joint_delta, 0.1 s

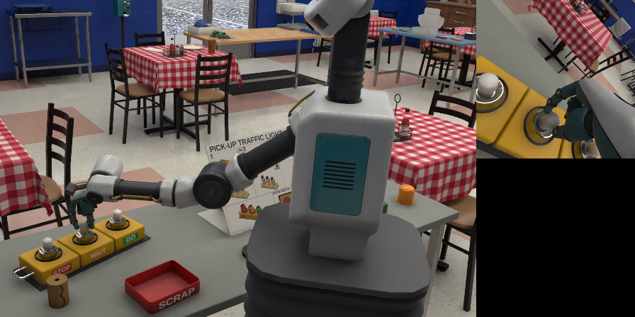R joints 46 -2 41 -23 -56 38, 674 -263 98, 0 0 -100, 87 -50 0, 3, tips 0 33 125, 30 59 125, 7 45 70, -10 42 62, -21 41 56. Torso joints 450. Base. Camera 20 985 854, 16 -92 -37, -98 -18 4

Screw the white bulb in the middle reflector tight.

R500500500500500500497t510512499i493488497m500500499r500500500l500500500 B500500500
